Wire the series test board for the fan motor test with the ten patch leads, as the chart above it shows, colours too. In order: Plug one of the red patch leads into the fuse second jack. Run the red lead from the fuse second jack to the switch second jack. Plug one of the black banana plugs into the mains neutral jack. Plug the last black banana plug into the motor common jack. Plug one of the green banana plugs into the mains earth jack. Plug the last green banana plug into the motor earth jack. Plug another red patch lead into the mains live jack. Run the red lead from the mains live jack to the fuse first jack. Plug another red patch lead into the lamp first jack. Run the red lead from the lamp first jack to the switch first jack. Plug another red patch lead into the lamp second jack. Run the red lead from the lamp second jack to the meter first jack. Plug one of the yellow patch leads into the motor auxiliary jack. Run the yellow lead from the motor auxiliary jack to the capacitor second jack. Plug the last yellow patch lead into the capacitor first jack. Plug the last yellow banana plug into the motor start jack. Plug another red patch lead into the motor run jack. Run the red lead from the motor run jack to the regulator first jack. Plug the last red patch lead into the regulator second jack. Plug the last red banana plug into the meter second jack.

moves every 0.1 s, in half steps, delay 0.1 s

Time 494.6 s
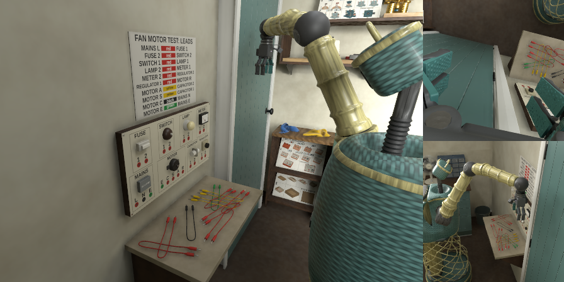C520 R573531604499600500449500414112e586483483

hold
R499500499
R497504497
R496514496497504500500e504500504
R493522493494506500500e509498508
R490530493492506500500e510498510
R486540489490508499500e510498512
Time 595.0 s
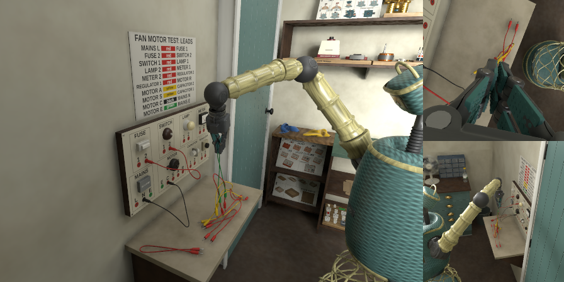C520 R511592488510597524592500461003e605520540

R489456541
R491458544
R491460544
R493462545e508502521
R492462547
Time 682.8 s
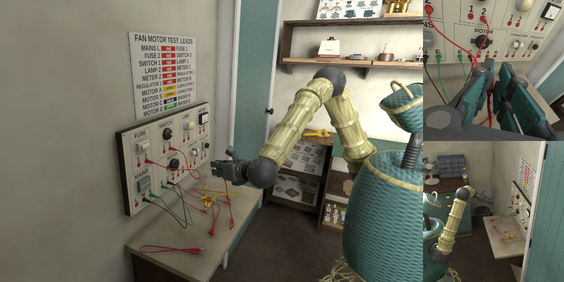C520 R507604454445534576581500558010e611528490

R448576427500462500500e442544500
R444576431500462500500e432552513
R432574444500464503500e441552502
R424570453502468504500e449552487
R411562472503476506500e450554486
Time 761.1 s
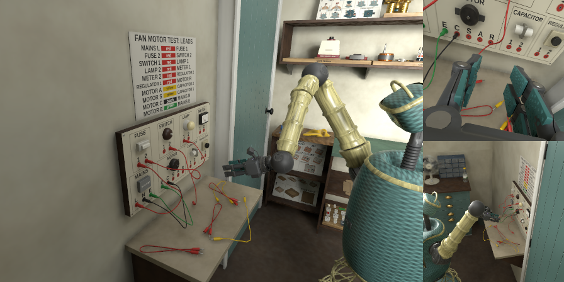C520 R523623495421537549554503584046e618527546

R426556447501550501500e388560365
R429562447501550501503e394574370
R435572452501544501500e403584390
R441582466501536501500e412592412
R457592493500524500500e432582447
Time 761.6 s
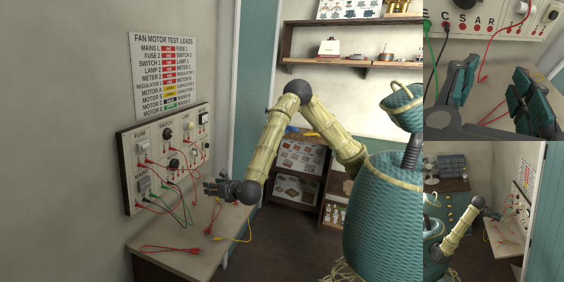C520 R504639482451537579585502552052e589544512

R471600514500510500500e447570478
R473588543e461554510
R465570566e471540531
R456546585e479528546
R453530591e486520553
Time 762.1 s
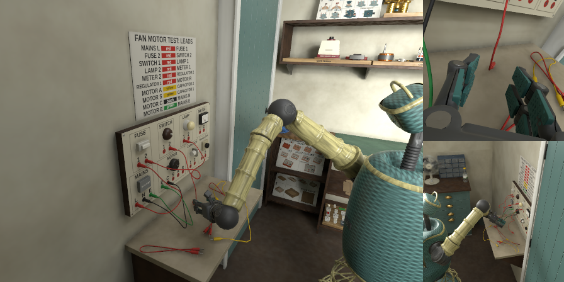C520 R493663488460536585591502542052e575562507

R459518579e493514545
R469510559e495510534
R484502529
R496498510
hold
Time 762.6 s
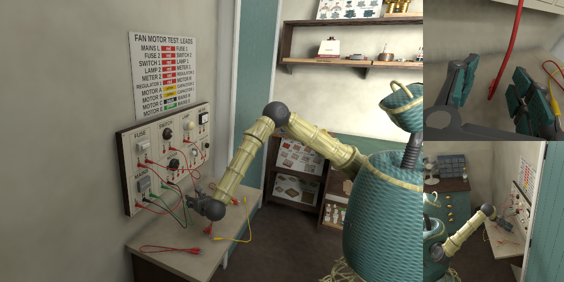C520 R484668506460536584591502542052e573566517

hold
R497508509499500499489
R496518519497500497477
R496522524496502499500
R496520521
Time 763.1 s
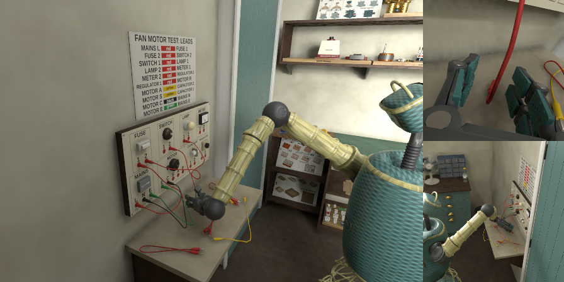C520 R484670508460537584591502542052e573567519

R498514511499500499500
R499510501
hold
hold
R500498500500500500471
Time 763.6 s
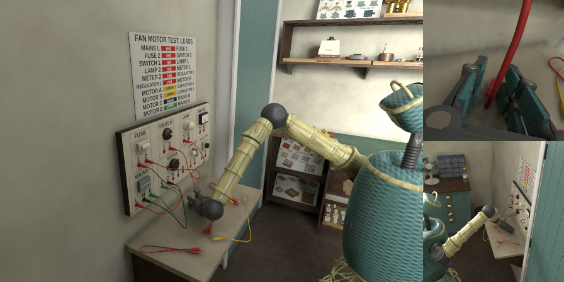C520 R483674511461539584591502542029e572569520

Re499504507
R500500500
hold
hold
hold
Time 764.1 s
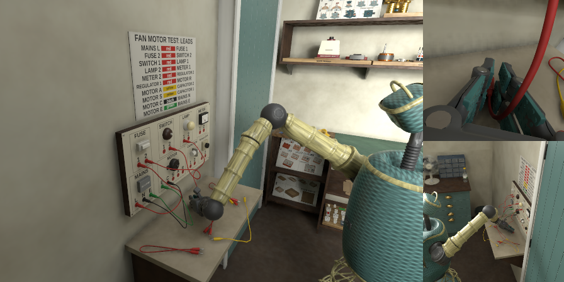C520 R483674511461539583591502542010e571569521

hold
hold
R525492482
R553486462e514474485
R576474443e521464478
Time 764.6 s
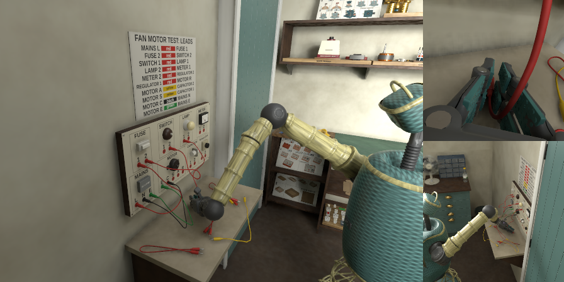C520 R485674510461539583591502542010e572568520

R586468435501498501500e526458472
R587452437506496503500e534448469
R585436445507492504500e544438470
R577418460510488504500e554428477
R567404470513484507500e565422481
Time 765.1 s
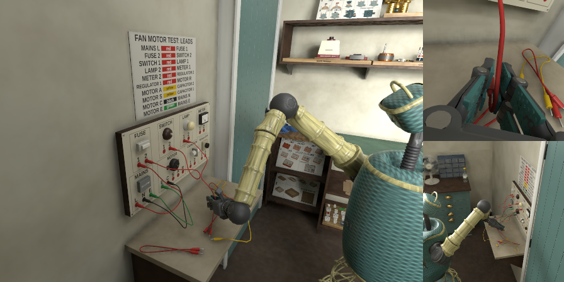C520 R507662494456535582589503546010e581555514

R556394476516482509500e573420486
R543388477516480509500e579422492
R528384477513478510500e582428503
R510382471510474510500e581434513
R489386468507472507500e574444520
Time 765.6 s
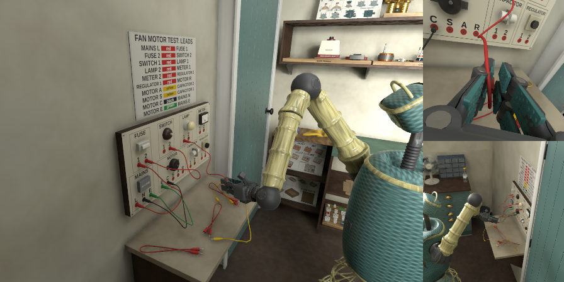C520 R520633487439522576578502562010e601533512

R469390463504472504500e563456526
R452396460503472503500e548470534
R439404462501470501500e535480539
R420426471501468501500e513496542
R402452485501468501500e490510543
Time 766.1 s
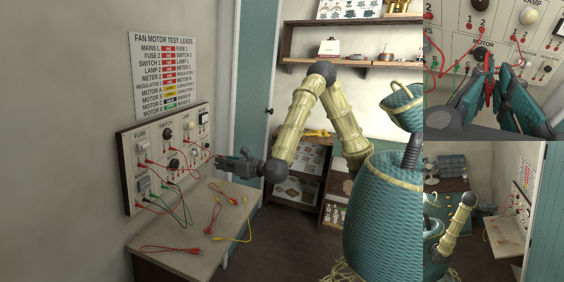C520 R511604477420517558559502581010e616523519

R391480510499478501500e470524541
R386494533499486501500e459532535
R387500547e453538530
R393502553e454538525
R412504544e461532518
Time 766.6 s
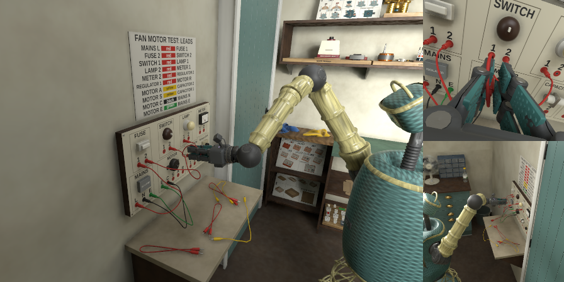C520 R482597481412516544545503589010e608529528

R439504530e472524512
R469502515e486514506
R490502507e494506503
hold
hold
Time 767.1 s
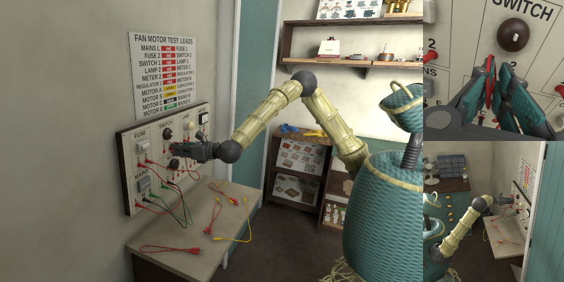C520 R468598488411516543544503590010e602534531

hold
hold
hold
hold
hold
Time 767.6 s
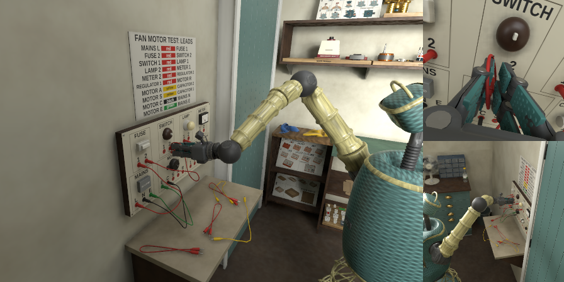C520 R468598488411516544545503590010e602534531

hold
hold
hold
hold
hold
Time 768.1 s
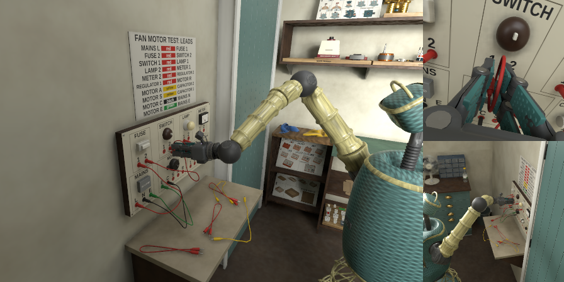C520 R468598488411516544545503589010e602534531

hold
R489500498498506493500
R479500496495510487500
R480502495495508490500
R489500500
R492498506
